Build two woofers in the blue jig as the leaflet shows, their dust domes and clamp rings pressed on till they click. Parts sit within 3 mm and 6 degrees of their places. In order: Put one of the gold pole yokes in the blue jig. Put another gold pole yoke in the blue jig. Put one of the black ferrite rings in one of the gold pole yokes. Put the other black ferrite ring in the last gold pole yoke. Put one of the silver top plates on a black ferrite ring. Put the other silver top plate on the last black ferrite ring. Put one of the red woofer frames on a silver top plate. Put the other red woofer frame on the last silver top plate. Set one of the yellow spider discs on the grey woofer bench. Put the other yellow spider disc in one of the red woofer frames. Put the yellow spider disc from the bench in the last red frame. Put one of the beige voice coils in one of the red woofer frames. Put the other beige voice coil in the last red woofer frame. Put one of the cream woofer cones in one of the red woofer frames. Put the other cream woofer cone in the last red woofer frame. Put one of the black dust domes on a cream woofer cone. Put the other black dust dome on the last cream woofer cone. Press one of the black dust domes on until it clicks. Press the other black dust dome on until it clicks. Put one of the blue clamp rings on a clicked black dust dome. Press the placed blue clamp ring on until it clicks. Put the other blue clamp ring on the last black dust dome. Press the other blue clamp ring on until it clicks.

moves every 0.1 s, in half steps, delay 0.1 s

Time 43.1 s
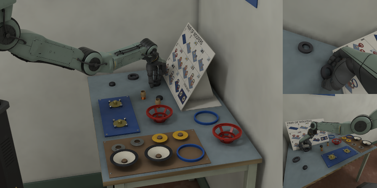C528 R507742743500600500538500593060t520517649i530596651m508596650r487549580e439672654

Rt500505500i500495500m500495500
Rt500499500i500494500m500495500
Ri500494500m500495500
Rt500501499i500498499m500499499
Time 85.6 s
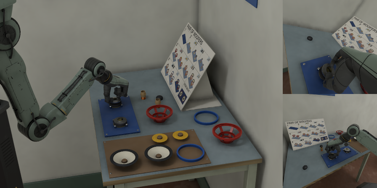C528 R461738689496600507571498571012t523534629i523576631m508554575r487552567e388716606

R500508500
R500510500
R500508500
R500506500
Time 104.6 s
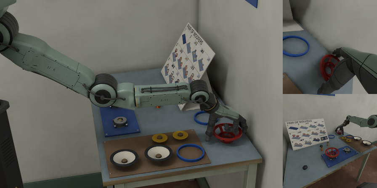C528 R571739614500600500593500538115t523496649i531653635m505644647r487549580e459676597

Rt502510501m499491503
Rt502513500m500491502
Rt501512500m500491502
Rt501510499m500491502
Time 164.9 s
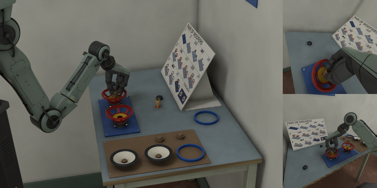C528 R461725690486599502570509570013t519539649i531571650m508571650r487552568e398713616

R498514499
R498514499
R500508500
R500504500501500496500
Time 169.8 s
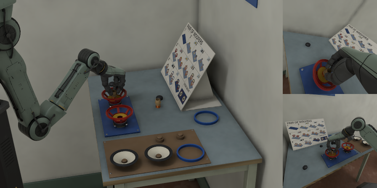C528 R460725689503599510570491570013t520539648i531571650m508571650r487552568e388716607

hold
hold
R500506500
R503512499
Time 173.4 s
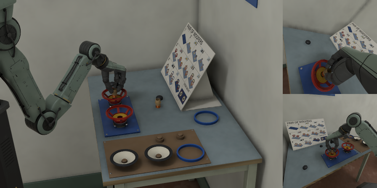C528 R460723690498600497571504571013t520539648i531571650m508571649r487552568e395714616

R506502502497500512500
R502506501
R502506501
R502504501
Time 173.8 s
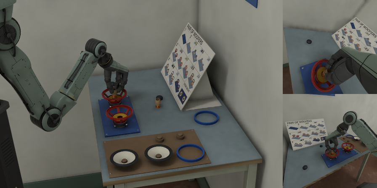C528 R461724690492600495570509571013t520539648i531571650m508571649r487552568e398713617

R503502502
R500504500503500495500
R497506498504500491500
R495504497503500492500
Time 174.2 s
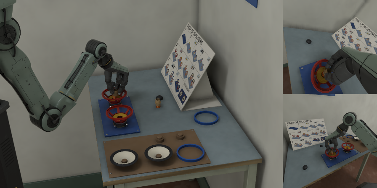C528 R461725690496600497571505571013t520539648i531571650m508571649r487552568e396714616

hold
hold
hold
R499508502
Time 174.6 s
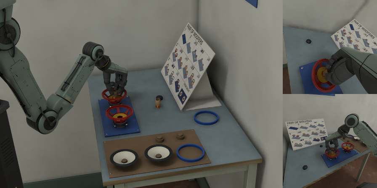C528 R461725690497600497571504571013t520539648i531571650m508571649r487552568e395714615

R497512501
R497510501
R498508499
R498504499502500497500
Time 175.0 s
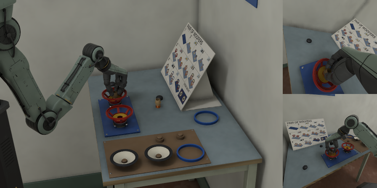C528 R460727690497600497571504571013t520539648i531571650m508571649r487552568e394714614

R498502499503500492500
R497502498504500491500
R494504498505500489500
R496504499503500492500
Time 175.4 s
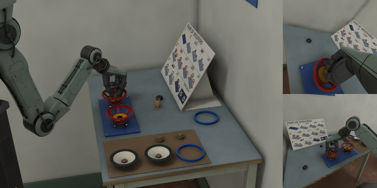C528 R460728690504600500571497571013t520539648i531571650m508571649r487552568e390716610

hold
hold
hold
R497502498502500497500
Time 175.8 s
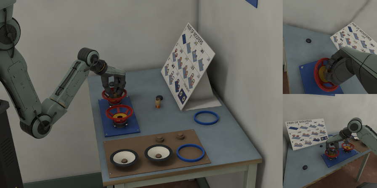C528 R460728690505600501571496571013t520539648i531571650m508571649r487552568e390716610

R496504499503500492500
R496506499
R499508502
R500510500
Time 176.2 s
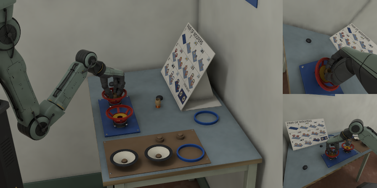C528 R459730690508600502570493571013t520539648i531571650m508571649r487552568e387716608

R500508500
R500504500
Rt499508498m500497499
hold
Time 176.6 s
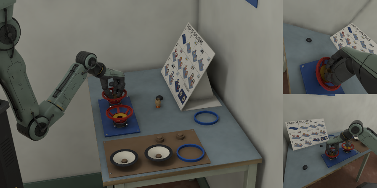C528 R459730690508600502570493571013t519539648i531571650m508571649r487552568e387716608

hold
Rt500504499i499497499m500499499
Rt501500500i500501500m500499500
Rt500499500m500501500
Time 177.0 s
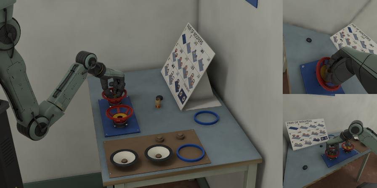C528 R459730690508600502570493571014t519539648i531571650m508572649r487552568e387716608

Rt500499500
Rt500499500i500501500m500501500
Rt500498500m500501500
Rt500494500i500505500m500505500r500500501
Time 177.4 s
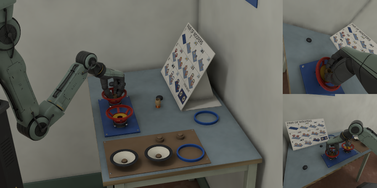C528 R460730690508600502570493571016t519538648i531573650m508573650r487552568e387716608

Rt500493500i499507499m500507499r500498505
Rt500492501i500505500m500505500r500499506
Rt500493501i500502500r500499506
Rm500503501r500499506
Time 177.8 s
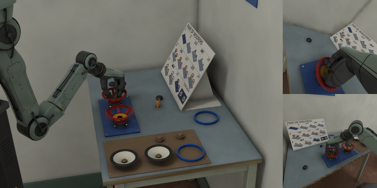C528 R459730690508600502570493571027t519533648i531579650m508577649r487551573e387716608

Rt501496501r500498505
Rm501503501r500498504
Rt501499500m500502501
Rt501504499i500498499m500499500
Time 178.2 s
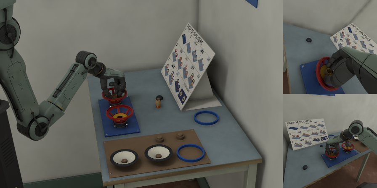C528 R459730690508600502570493571029t519531649i531579650m508578649r487548579e387716608

R500494500m500499500
R500476500t500502500i500499500m500501500
R507450500t500499501i500502501
R520430499m500503501
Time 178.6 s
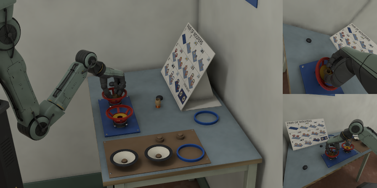C528 R460727690508600502570493571026t520533648i531578649m508578650r487548579e389716610

R547440495502504501500m500502500
R578476491501510503500m500501500
R596504489499512504500
R600514490501512503500
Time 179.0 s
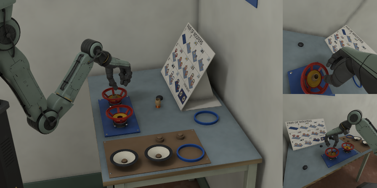C528 R472718689507600502574494567029t519532649i531579650m508580650r487548579e400713617

R600514490501512503500
R601514488501512503500
R601514488502512501500
R599516488502512501500
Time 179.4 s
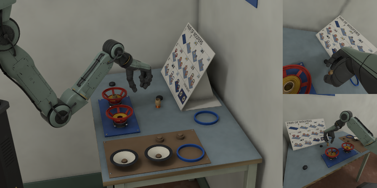C528 R497721686503600502580496560029t519532649i531579650m508580650r487548579e412708620

R578522491500510500500
R547532495501506498500
R518534498
R503526499
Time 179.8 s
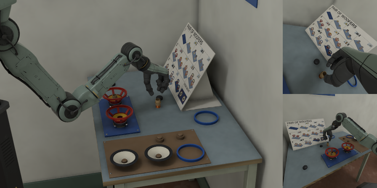C528 R509727684502600502583497556029t519532649i531580650m508580650r487548579e418706621

R500514500
hold
hold
hold
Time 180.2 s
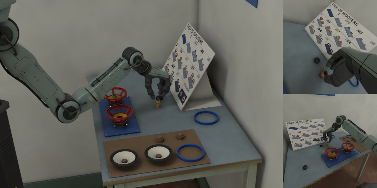C528 R509729684503600502583496556029t519532649i531580650m508580650r487548579e417706621

hold
hold
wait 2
R500516500
R498532499
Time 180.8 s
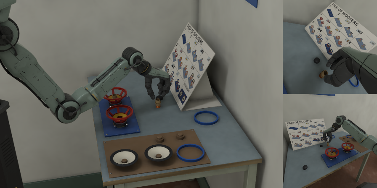C528 R509731684503600502583496556029t519532649i531580650m508580650r487548579e417706620

R498532499
R500520500
R500508500
hold
